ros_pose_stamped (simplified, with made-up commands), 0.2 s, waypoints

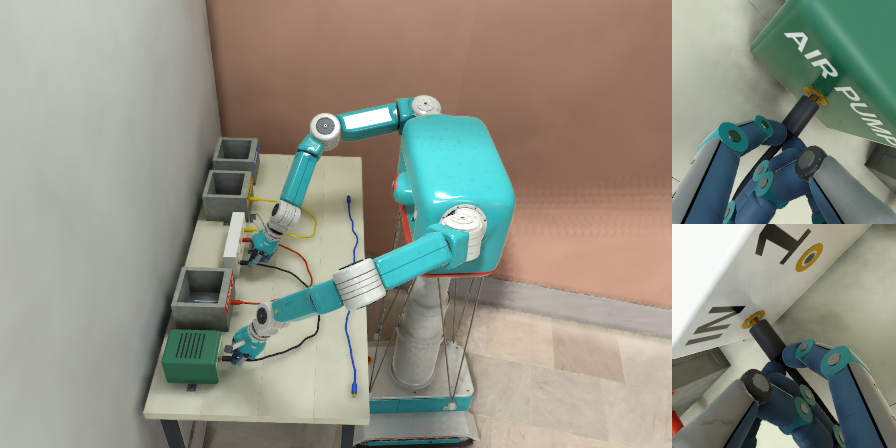R 584 4 51, 53 7 -85, -85 12 -52, 0, tips 0 24 80, 8 0 123, 0 -6 96, -8 0 123. L 608 359 51, 52 -3 -85, 85 -5 52, 0, tips 0 -23 79, 7 0 122, 0 6 96, -8 0 122. Base. Camera 427 1278 1373, -6 -74 -67, -100 5 3
right_pose: {position: {x: 0.5843, y: 0.0041, z: 0.0512}, orientation: {x: -0.645, y: 0.713, z: -0.157, w: 0.227}}
right_gripper: {position: 0.0000}
right_thumb: {thumb_x: 0.0000, thumb_y: 0.0236, thumb_z: 0.0795}
right_index: {index_x: 0.0083, index_y: 0.0000, index_z: 0.1227}
right_middle: {middle_x: 0.0000, middle_y: -0.0060, middle_z: 0.0958}
right_ring: {ring_x: -0.0078, ring_y: 0.0000, ring_z: 0.1227}
left_pose: {position: {x: 0.6083, y: 0.3586, z: 0.0506}, orientation: {x: 0.701, y: 0.660, z: 0.186, w: 0.196}}
left_gripper: {position: 0.0000}
left_thumb: {thumb_x: 0.0000, thumb_y: -0.0232, thumb_z: 0.0795}
left_index: {index_x: 0.0071, index_y: 0.0000, index_z: 0.1220}
left_middle: {middle_x: 0.0000, middle_y: 0.0062, middle_z: 0.0962}
left_ring: {ring_x: -0.0078, ring_y: 0.0000, ring_z: 0.1224}
base: {forward: 0.0000, left: 0.0000, turn_left: 0.000}

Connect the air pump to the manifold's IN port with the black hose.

right_pose: {position: {x: 0.5969, y: 0.0006, z: 0.0522}, orientation: {x: -0.644, y: 0.712, z: -0.160, w: 0.230}}
right_thumb: {thumb_x: 0.0000, thumb_y: 0.0237, thumb_z: 0.0853}
right_index: {index_x: -0.0052, index_y: 0.0000, index_z: 0.1149}
right_middle: {middle_x: 0.0000, middle_y: -0.0138, middle_z: 0.0835}
right_ring: {ring_x: 0.0062, ring_y: 0.0000, ring_z: 0.1144}
left_pose: {position: {x: 0.6210, y: 0.3573, z: 0.0535}, orientation: {x: 0.701, y: 0.659, z: 0.188, w: 0.199}}
left_thumb: {thumb_x: 0.0000, thumb_y: -0.0232, thumb_z: 0.0850}
left_index: {index_x: -0.0066, index_y: 0.0000, index_z: 0.1138}
left_middle: {middle_x: 0.0000, middle_y: 0.0138, middle_z: 0.0829}
left_ring: {ring_x: 0.0065, ring_y: 0.0000, ring_z: 0.1140}
